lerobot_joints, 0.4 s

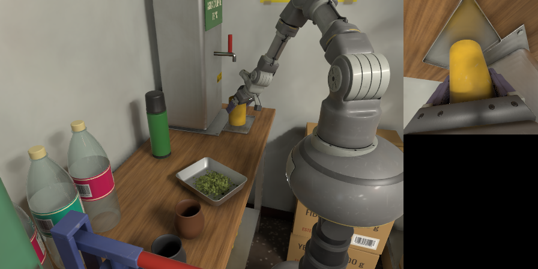R joints 67 57 20 109 -1 -18 -23, 435 -415 87, 52 -31 -79, 58 82 6, 80. Torso joints 271. Camera 147 786 639, 32 -81 -49, -94 -34 -4
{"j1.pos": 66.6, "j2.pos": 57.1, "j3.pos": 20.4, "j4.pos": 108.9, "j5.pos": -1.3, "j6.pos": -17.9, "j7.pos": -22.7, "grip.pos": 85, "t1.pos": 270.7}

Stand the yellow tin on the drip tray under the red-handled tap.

{"j1.pos": 67.4, "j2.pos": 59.9, "j3.pos": 20.3, "j4.pos": 106.3, "j5.pos": -2.9, "j6.pos": -18.0, "j7.pos": -23.0, "grip.pos": 76, "t1.pos": 270.6}
